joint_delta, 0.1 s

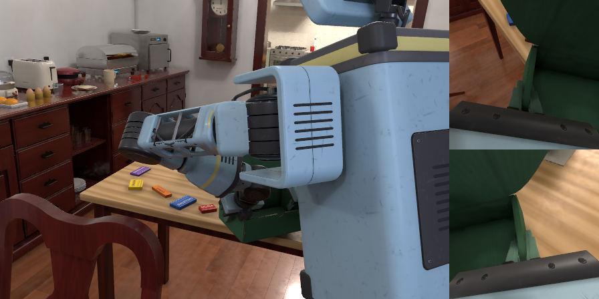R joints 98 27 -123 120 21 -78 116, 434 -114 66, 62 -1 -78, 0 -100 2, 9. L joints 94 28 -119 120 20 -79 112, 435 111 66, 62 0 -79, -1 -100 -1, 9. Torso joints 460. Base. Camera -470 603 619, 85 -43 -32, -44 -90 5

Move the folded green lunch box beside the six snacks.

R500501498504496497500491 L500497500502502495499491 B525526506
